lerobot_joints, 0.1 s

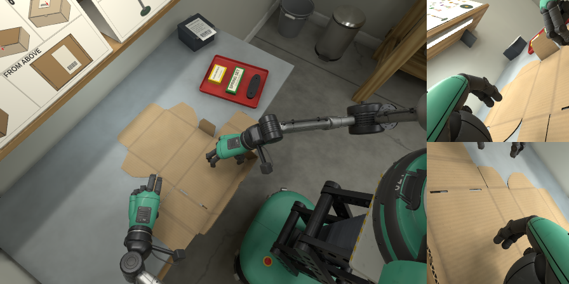R joints 27 15 -46 101 20 -70 14, 453 31 43, -2 0 -100, 81 58 -2, 70, tips 15 4 124, 23 89 126, 6 89 125, -10 41 66, -21 39 60. L joints 30 42 -27 66 120 -54 -95, 574 245 71, 39 -42 -82, -35 76 -55, 70, tips 15 -4 124, 24 -89 125, 6 -89 126, -10 -41 66, -22 -39 59. Torso joints 314. Base. Camera 355 321 814, 20 -38 -90, -83 -55 5
{"right_j1.pos": 26.5, "right_j2.pos": 15.5, "right_j3.pos": -46.1, "right_j4.pos": 100.9, "right_j5.pos": 19.9, "right_j6.pos": -69.9, "right_j7.pos": 14.3, "right_grip.pos": 73, "right_thumb_x.pos": 15.0, "right_thumb_y.pos": 4.0, "right_thumb_z.pos": 124.4, "right_index_x.pos": 23.3, "right_index_y.pos": 88.6, "right_index_z.pos": 125.5, "right_middle_x.pos": 6.4, "right_middle_y.pos": 89.2, "right_middle_z.pos": 125.2, "right_ring_x.pos": -10.0, "right_ring_y.pos": 40.6, "right_ring_z.pos": 65.5, "right_little_x.pos": -21.0, "right_little_y.pos": 39.1, "right_little_z.pos": 59.7, "left_j1.pos": 30.1, "left_j2.pos": 41.6, "left_j3.pos": -26.7, "left_j4.pos": 66.4, "left_j5.pos": 119.9, "left_j6.pos": -53.8, "left_j7.pos": -95.4, "left_grip.pos": 73, "left_thumb_x.pos": 15.3, "left_thumb_y.pos": -4.0, "left_thumb_z.pos": 124.4, "left_index_x.pos": 23.7, "left_index_y.pos": -89.0, "left_index_z.pos": 125.0, "left_middle_x.pos": 6.3, "left_middle_y.pos": -89.2, "left_middle_z.pos": 125.7, "left_ring_x.pos": -9.8, "left_ring_y.pos": -40.6, "left_ring_z.pos": 65.8, "left_little_x.pos": -21.5, "left_little_y.pos": -39.4, "left_little_z.pos": 59.4, "t1.pos": 313.6, "forward.pos": 0.0, "left.pos": 0.0, "turn_left.pos": 0.0}

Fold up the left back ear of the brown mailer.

{"right_j1.pos": 25.3, "right_j2.pos": 15.7, "right_j3.pos": -46.7, "right_j4.pos": 98.2, "right_j5.pos": 19.8, "right_j6.pos": -65.9, "right_j7.pos": 13.2, "right_grip.pos": 73, "right_thumb_x.pos": 15.3, "right_thumb_y.pos": 4.4, "right_thumb_z.pos": 124.3, "right_index_x.pos": 23.7, "right_index_y.pos": 88.1, "right_index_z.pos": 125.7, "right_middle_x.pos": 6.4, "right_middle_y.pos": 88.8, "right_middle_z.pos": 125.3, "right_ring_x.pos": -10.0, "right_ring_y.pos": 40.6, "right_ring_z.pos": 65.7, "right_little_x.pos": -21.1, "right_little_y.pos": 39.1, "right_little_z.pos": 59.1, "left_j1.pos": 34.3, "left_j2.pos": 38.4, "left_j3.pos": -24.9, "left_j4.pos": 56.2, "left_j5.pos": 122.8, "left_j6.pos": -57.5, "left_j7.pos": -94.3, "left_grip.pos": 72, "left_thumb_x.pos": 15.6, "left_thumb_y.pos": -4.1, "left_thumb_z.pos": 124.1, "left_index_x.pos": 23.7, "left_index_y.pos": -88.8, "left_index_z.pos": 125.0, "left_middle_x.pos": 6.3, "left_middle_y.pos": -89.2, "left_middle_z.pos": 125.7, "left_ring_x.pos": -9.8, "left_ring_y.pos": -40.6, "left_ring_z.pos": 65.1, "left_little_x.pos": -21.1, "left_little_y.pos": -39.4, "left_little_z.pos": 58.9, "t1.pos": 313.7, "forward.pos": -0.1, "left.pos": 0.0, "turn_left.pos": 0.0}
